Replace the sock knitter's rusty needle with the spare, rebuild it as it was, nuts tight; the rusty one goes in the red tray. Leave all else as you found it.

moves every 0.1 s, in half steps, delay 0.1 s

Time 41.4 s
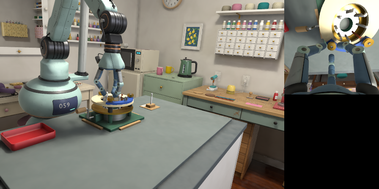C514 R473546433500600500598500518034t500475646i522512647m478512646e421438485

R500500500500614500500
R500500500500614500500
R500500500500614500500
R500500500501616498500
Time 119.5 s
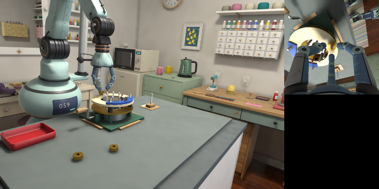C514 R458549463500600500521500598033t500475646i521512647m478512647e409426502

R500504500502592501500
R500518500500556500500
R500530500500520500500
R500522500
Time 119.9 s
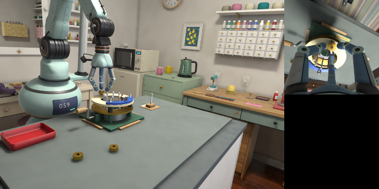C514 R458550463500600500573500568034t500475646i521512647m478512647e410427501

R500508500
hold
hold
Rt500508500i494496500m507496500
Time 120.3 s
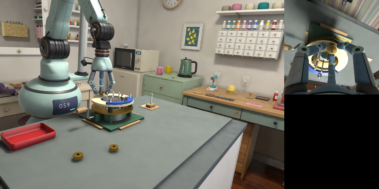C514 R458553463500600500574500567034t500475646i521512647m478512647e411428500

hold
hold
Rt500503500i495498500m504498500
Rt500505499i493496498m506497498
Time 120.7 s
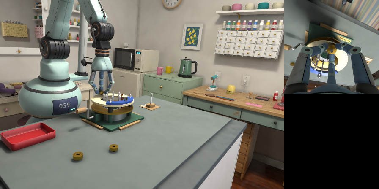C514 R458553463500600500574500567023t500481647i517510648m483510648e411428500

Rt500506498i491495496m508495497
Rt500508497i489494495m510494496
Rt500509497i488494494m512493495
Rt500510496i486493493m513493494
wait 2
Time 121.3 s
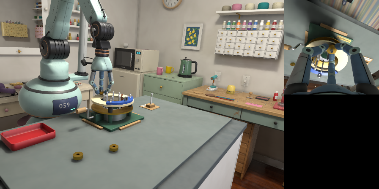C514 R458553463500600500574500567021t500482647i517509647m483510648e411428500

R502500501500462500500
R502500501500424500500
R500500500500410500500
R500500500500410500500
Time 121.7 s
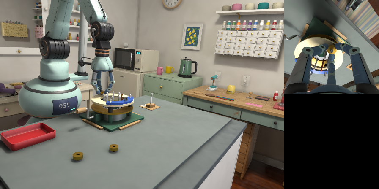C514 R458553463500600500546500589021t500482647i516509647m483510648e411428500

R500498500500408500500
R500498500498410499500
R502498501498410499500
R502496501500416500500
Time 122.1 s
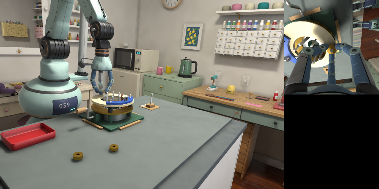C514 R458553463500600500480500598021t500482647i516509647m483510648e411427500

R500492500500446500500
R500488500
R500474500
R500464500
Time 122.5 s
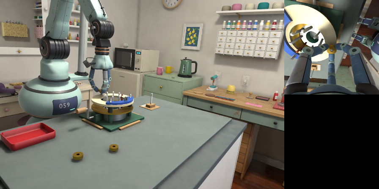C514 R458551463500600500449500586021t500482647i516509647m483510648e410427501

R499472502
hold
R501498498
hold
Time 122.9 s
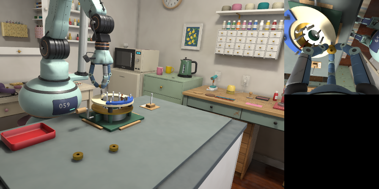C514 R458546463500600500450500586021t500482647i516509647m483510648e407426503

hold
hold
R501492463500538500500
R502486424500576500500
R500488399502592501500
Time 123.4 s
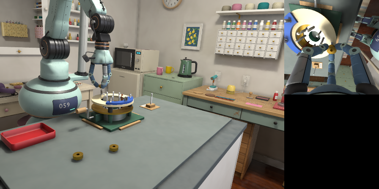C514 R458545460500600500459500591021t500482647i516509647m483510648e408426502

R501492393500590500500
R502496391500588500500
R501500388500592500500
R500510390499592502500
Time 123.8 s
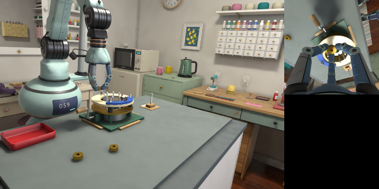C514 R458543438500600501525499597021t500482647i516509647m483510648e412431491

R501520393497590501500
R501534397498590499500
R502548404498590499500
R502570419500592500500
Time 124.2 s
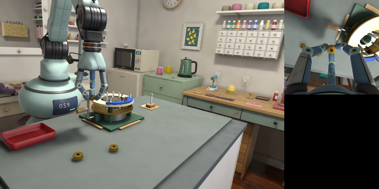C514 R459547414500600501581500559021t500482647i516509647m483510648e417441476

R502584439500590500500
R501584463498592499500
R501572483497586501500
R499550497498552499500
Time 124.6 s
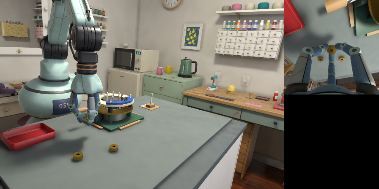C514 R459564400500600501600500495021t500482647i516509647m483510648e422454462

R500538500498520499500
R500530500
R499530502
R500518500
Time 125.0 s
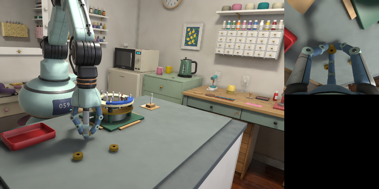C514 R459573400500600500596500471021t500482647i516509647m483510648e423459459

R499510502
hold
R500504500
hold
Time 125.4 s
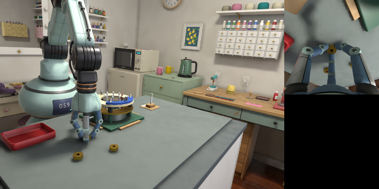C514 R459576400500600500596500471021t500482647i516509647m483510648e424460459

hold
hold
Rt500491500i502501500m498501500
Rt500485499i504502500m496502500
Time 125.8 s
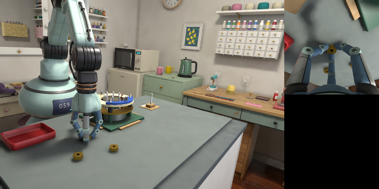C514 R459576400500600500596500471021t500482647i516509647m483510648e424460458

Rt500484498i504503500m496503500
Rt500494499
Rt500505501i500501500m500501500
Rt500509501i499499499m501499499
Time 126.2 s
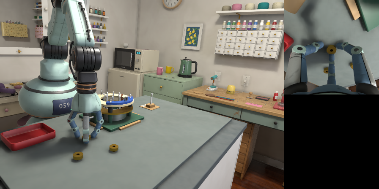C514 R459576400500600500596500471037t500467646i520512647m479512648e424460458

Rt500507500m501499499
Rt500504499
Rt500502500
hold
hold
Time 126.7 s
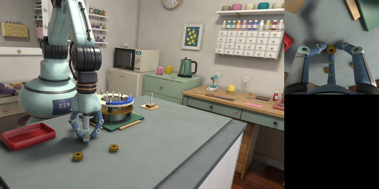C514 R459576400500600500596500471029t500477647i519511646m480511647e424460458

hold
R500480500
R500458500
R500448500
R500452500
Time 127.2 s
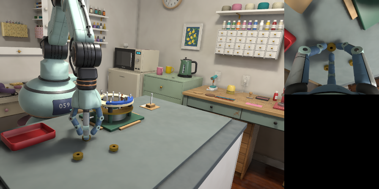C514 R459572400500600500596500471029t500477647i519511646m480511647e423458460

R500450500
R500450500
R500452500
R500454500
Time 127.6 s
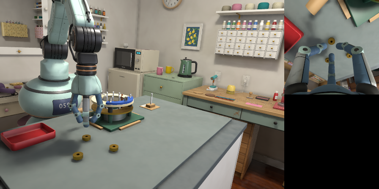C514 R459561400500600500596500471029t500477647i519511646m480511647e421453463

R500472500
R502490501
hold
hold
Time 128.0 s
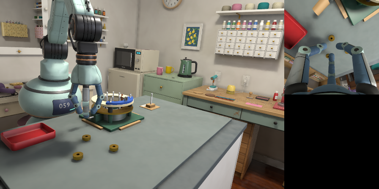C514 R459555400500600500596500471029t500477647i519511646m480511647e420451465

Ri501501500
Rt500492503i508505503m493504503
Rt500473505i524514505m476514505
Rt500456503i540523503m460523503
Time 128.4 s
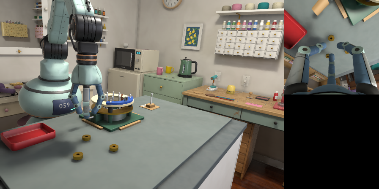C514 R459555400500600500596500471039t500472649i524514648m476514649e420451465

Rt500456498i542524497m458524497
Rt500467494m471517494
Ri514508495
hold
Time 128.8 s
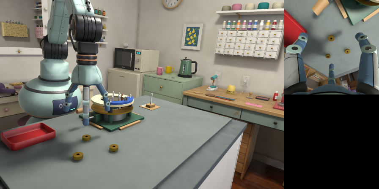C514 R459555400500600500596500471141t500421648i568539648m432539648e420451465

hold
Rt500501500
R500496500t500512501i491495500m509495500
R500490500t500514500i489494500m510494500
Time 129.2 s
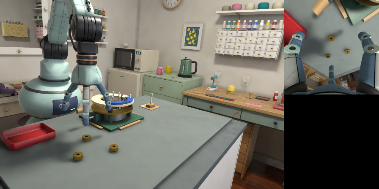C514 R459555400500600500596500471142t500418646i570540646m430541647e420451465

R503476503t500511500i490494500m509495500
R508454512t500507500i490494500m509495500
R520444529t500505500i490494500m509495500
R535448549t500505500i490494500m509495500
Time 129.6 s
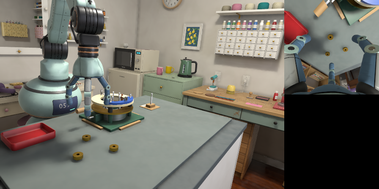C514 R461547402500600500596500471114t500434647i555532647m443533647e419448467

R545460565t500506500i490494500m509495500
R549474571t500507500i490494500m509495500
R552484574t500508500i490494499m509494500
R554492575t500508500i490494495m510494499
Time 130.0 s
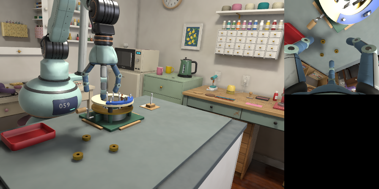C514 R470540416500600499596500471091t500441647i543525647m454527647e420442476

R554498575t500509500i490494491m510494495
R554504575t500508499i489494487m511494490
R554508573t500509498i490495491m511494487
R551512572t500512492i497498495m509495491
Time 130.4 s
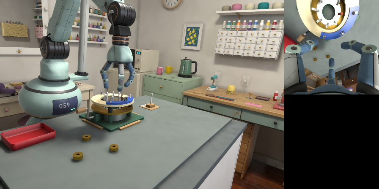C514 R481540432500600499596500471062t500452646i529517635m468518640e424439484

R545518565t500512490i497498499m503498496
R536522552t500512489m503499499
R524524535503498499500t500509496i496498499m504498498
R510518516t500508500i487493493m514492493
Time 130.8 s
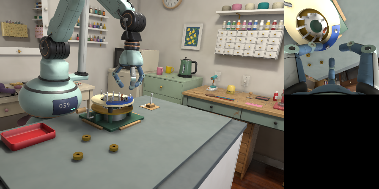C514 R490544445500600500596500471044t500468635i525514633m475515633e428440489

R503512503t500496502i501500500m500499500
R500508500t500498497i504502502m496502502
Rt500500496
Ri497498498m503499498
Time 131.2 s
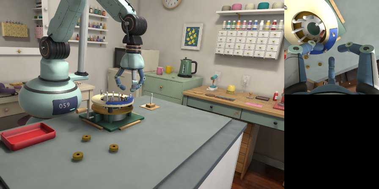C514 R491546446500600500596500472040t500469634i523513632m477513632e430440489

Rt500509496i486492492m514492492
Rt500499500i499500499m501499499
Rt500499501i506504503m494503503
hold
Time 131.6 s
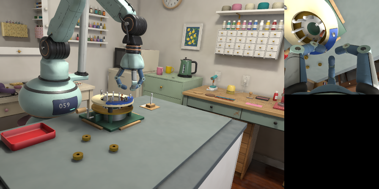C514 R491546446500600500596500472029t500473632i518510629m483510629e430440489

hold
hold
hold
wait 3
R501510498
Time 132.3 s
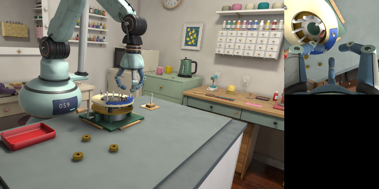C514 R491546446500600500596500472040t500472633i524514632m476514632e430440489

R501520498
R501524498
R500524500
R500526500
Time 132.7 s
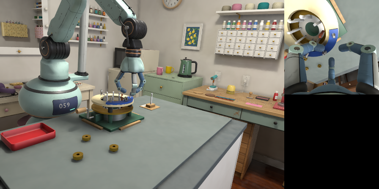C514 R491550446500600500596500472040t500472633i524514632m476514632e431442488

R500526500
R500528500
R500526500
R500518500
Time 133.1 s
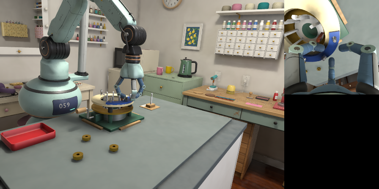C514 R491556446500600500596500472040t500472633i524514632m476514632e433444486

R500510500
R500506500
hold
R500502500
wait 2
Rt500505500i496497500m504498500
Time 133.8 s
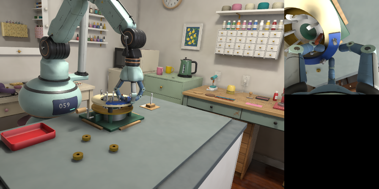C514 R491558446500600500596500472040t500472632i524514632m476514632e434445486

hold
Ri496497500m504498500
Rt500503501i496498500m500500501
Ri500501500m499500500
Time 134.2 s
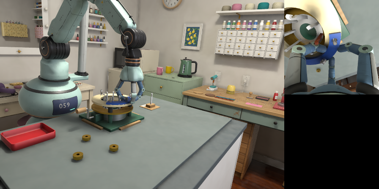C514 R491558446500600500596500472031t500477632i520512633m479512633e434445486

Rt500502501i501500500
Rt500498500i499499499m502499499
Rt500500499i495497498m505497498
Rt500502498i492495496m508496496
Rm507496496
Rt500503499i497497499m504497498
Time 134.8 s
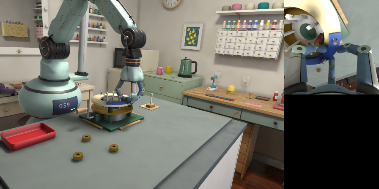C514 R491558446500600500596500472026t500478631i517510631m481511632e434445486

Ri499498500m502497499
hold
Ri499497499m503496498
Rm502496498
R500498500
R500496500m503496498
R500494500m502496499
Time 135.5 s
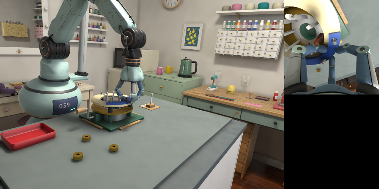C514 R491558446500600500596500472025t500478632i516510632m482511632e434445486

R500492500i500498499
R500494500m501497499
R500496500
hold
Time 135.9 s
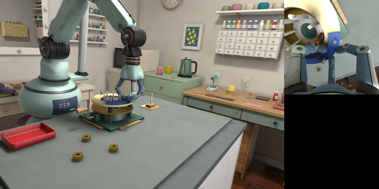C514 R491557446500600500596500472025t500478632i516510631m482510632e433444486

R500498500
hold
hold
R500486500
R500472500
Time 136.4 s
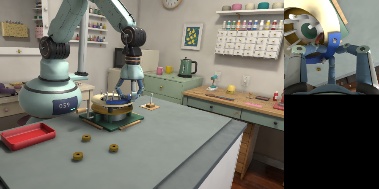C514 R491556446500600500596500472025t500478632i516510631m482511632e433444486

R500466500
R500468500
R500478500497502501500
R503482497i501497500m501497498
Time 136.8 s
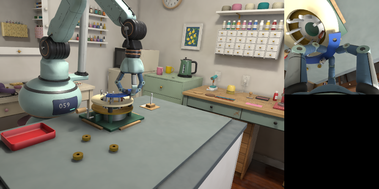C514 R491550445500600500596500472025t500478632i516510631m482510632e431442488

R521474483
R543466465498498499500
R563484450
R574508439497500501500
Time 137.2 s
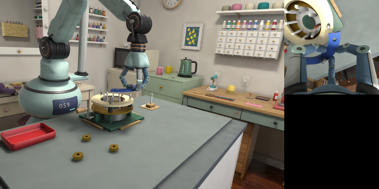C514 R497544440500600498596499472025t500478632i517510632m482510632e432443487

R568542443496500500500t500504497i499497499m502496498
R557566453t500505497
R541586468i498496498
R524594480m503495498
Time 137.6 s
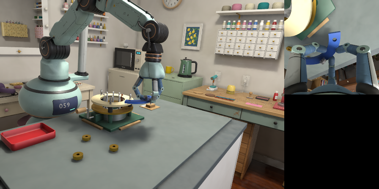C514 R511554429499600497596500472025t500478632i517510632m482510632e444459479

R511584490
R504570495
R503548499
R500534500t500503499i500498500m501497499
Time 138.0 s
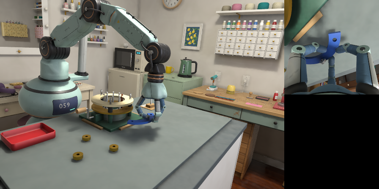C514 R514571427500600497596499472025t500478632i517509632m482510632e449470474

R500526500
R500526500t500504498
R499526502
R500524500
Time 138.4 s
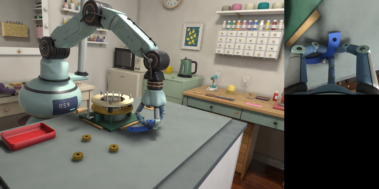C514 R514577427500600497596499472025t500478632i517509632m482510632e451473473

R500518500
R500510500
R500504500
R500502500
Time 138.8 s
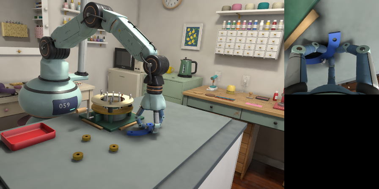C514 R514580427500600497596499472025t500478632i517510632m482510632e452475473

R500502500
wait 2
Rt500503499m501498499
Rt500501500i500499500m500499500
Rt500499500i501501500m499501500
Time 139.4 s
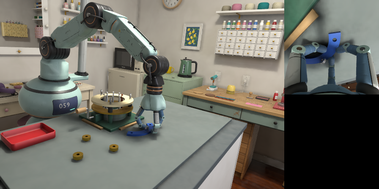C514 R514580427500600497596499472025t500478632i517510632m482510632e452476473

Rt500497500i503502500m497502500
Rt500494500i505503500m495502500
Rt500493501i508504501m494503500
Rt500494501i506503501m496502500
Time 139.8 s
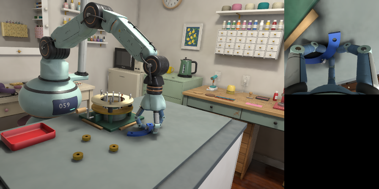C514 R514580427500600497596499472031t500475632i519511632m479512633e452476473

Rt500495501i505502501
Rt500496502i501500500m501500499
Rt500502500i495497498m507497497
Rt500507498i489494494m512494494
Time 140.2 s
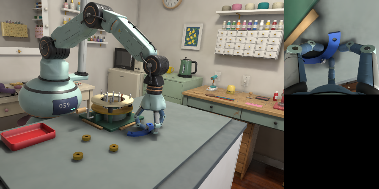C514 R514580427500600497596499472041t500469632i524513632m476514632e452476473

Rt500510496i487493492m513492492
Rt500500501i506503503m494503503
Rt500496502i510506506m489506506
Ri511506506m488506506
